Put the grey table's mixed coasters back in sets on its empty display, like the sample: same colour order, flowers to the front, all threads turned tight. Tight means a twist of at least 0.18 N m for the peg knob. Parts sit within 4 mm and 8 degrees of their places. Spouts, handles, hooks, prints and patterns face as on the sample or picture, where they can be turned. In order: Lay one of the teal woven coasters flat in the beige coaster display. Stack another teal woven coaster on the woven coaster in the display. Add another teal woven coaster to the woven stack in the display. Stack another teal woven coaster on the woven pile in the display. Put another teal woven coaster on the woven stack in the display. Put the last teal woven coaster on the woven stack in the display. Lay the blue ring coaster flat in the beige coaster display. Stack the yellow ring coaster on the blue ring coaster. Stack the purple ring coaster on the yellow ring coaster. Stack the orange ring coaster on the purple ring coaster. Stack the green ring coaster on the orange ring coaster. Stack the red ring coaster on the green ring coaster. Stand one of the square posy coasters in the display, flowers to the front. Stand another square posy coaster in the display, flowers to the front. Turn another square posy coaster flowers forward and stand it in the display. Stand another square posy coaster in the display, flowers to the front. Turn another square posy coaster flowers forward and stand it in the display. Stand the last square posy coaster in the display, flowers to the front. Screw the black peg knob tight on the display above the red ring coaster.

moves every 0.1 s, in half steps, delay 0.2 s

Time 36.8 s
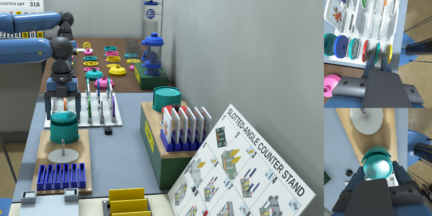C522 R423641568500600500401500486084e344578556 L403633671509587451402500481022e326578664

hold
R502502499 L500506500
R501508498 L502516499
R501520498 L504530499
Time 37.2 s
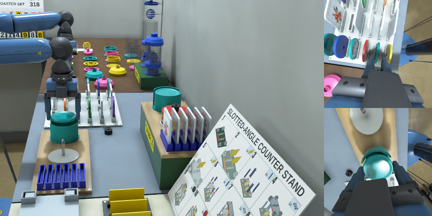C522 R423641568500600500401500486084e344578556 L403634671509587451402500481022e326578664

R502532499 L504542499
R500540500 L502542499
R500542500 L500536500
R500532500 L500524500
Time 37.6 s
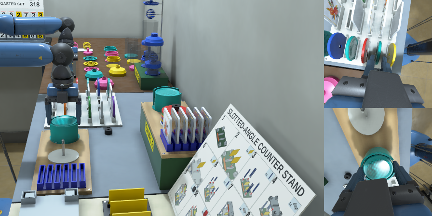C522 R423648568500600500401500486084e345578556 L404642671509587451402500482022e328578665

R500518500500500500510 L500514500500500500478
hold
hold
R500500500
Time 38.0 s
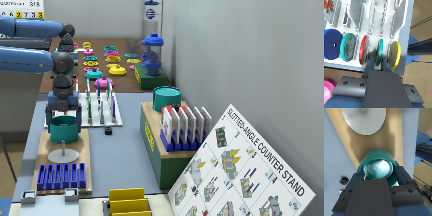C522 R423653568500600500401500486084e346578556 L404646671509587451402500482022e328578665

hold
hold
R500496500 L500498500
R500486500 L500484500
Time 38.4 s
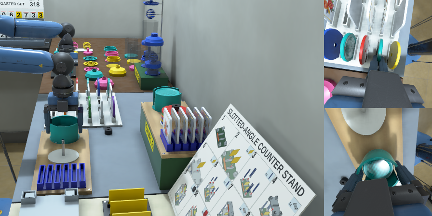C522 R423653568500600500401500486094e346578556 L404646671509587451402500481008e328578665

R498472501 L500466500
R498450501502500499500 L500434500
R503434503503496495500 L501406496498498501500
R509436512505488488500 L509406479495494505500
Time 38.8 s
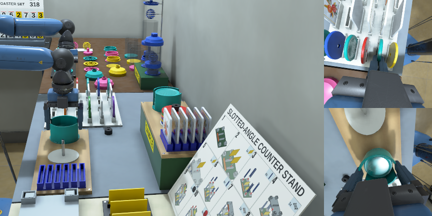C522 R423646568500600501401501486094e344578556 L404638671509587451402500481008e327578665

R514448521509482481500 L523424454491488513500
R520458530514476476500 L542454425485480523500
R526466535516472473500 L556482400481474530500
R528468534517472471500 L565498385480472532500
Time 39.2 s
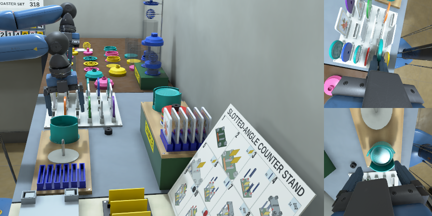C522 R426634572513599508405515474094e340578556 L409622662506585447405489472008e331577665

R526466535517472471500 L566502383480470532500
R524464535516472469500 L566502383480468534500
R522464536516472469500 L566502383478466535500
R520464536519472470500 L566500383478466533500
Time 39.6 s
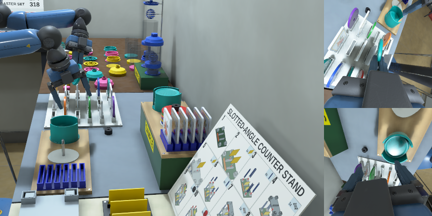C522 R432627580532592525419540457094e334578555 L423622636498577436419461456008e345575665

R520464536517472471500 L566500385480468532500
R522466536517472471500 L560500393481472530500
R521470534516474473500 L550498408484476525500
R518484530511480480500 L531492438490482517500
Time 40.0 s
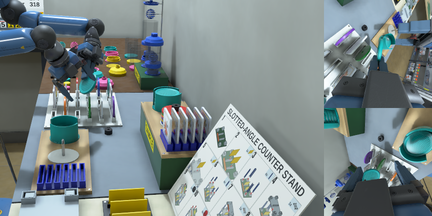C522 R437619588543578544441562449094e332577555 L437622611496565424443436448008e360569660

R517498524507488488500 L511488464496490507500
R511506518504494493500 L498490484499496502500
R505506511 L497492495
L498496499
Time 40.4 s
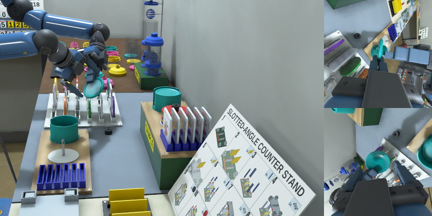C522 R441618593547570554454571447094e334578555 L440620602498562421453430446008e364567657

hold
hold
hold
R500500500
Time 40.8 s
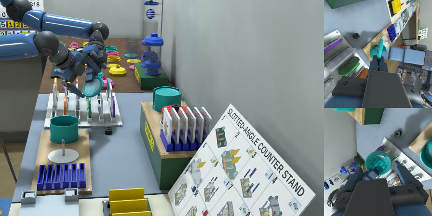C522 R441618594547570554454571447094e334578555 L440619601497561421453430446008e364567657

R501502502
R503506503
R506510507
R511516511
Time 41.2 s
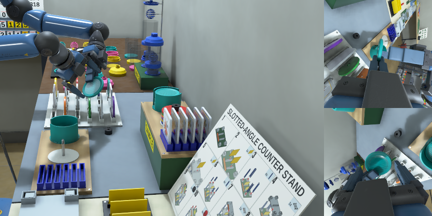C522 R441619594547570554454571447094e334578555 L440619601497562421453430446008e364567657

R511516511
R509512510
R503506505500500500460
R501502502500500500460
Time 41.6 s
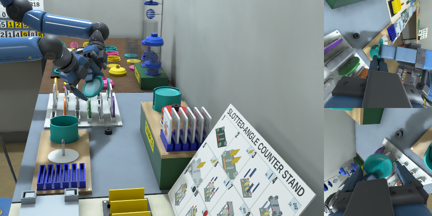C522 R444622597547570554454571447094e337578555 L440620601497562421453430446008e364567657

R500500500500500500460
hold
R500498500500500500490
R500500500500502500490
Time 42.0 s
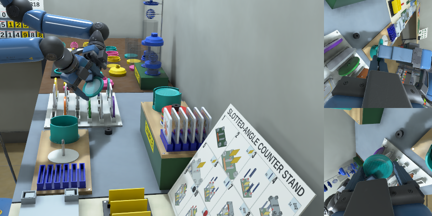C522 R444622597546570554454571447084e337578555 L440619601497562421453430446008e364567657

R500500500500502500490 L500500500500500500514
hold
hold
hold
hold
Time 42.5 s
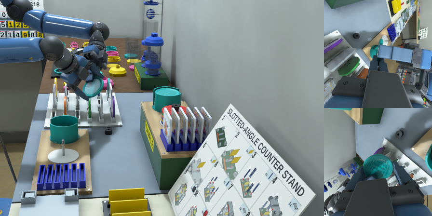C522 R444622597547570553453571447084e337578555 L440620601497562421453430447008e364567657

hold
R499500498 L498494507
R498504494 L497486521499502498500
R493510483497504505500 L495484549502506493500
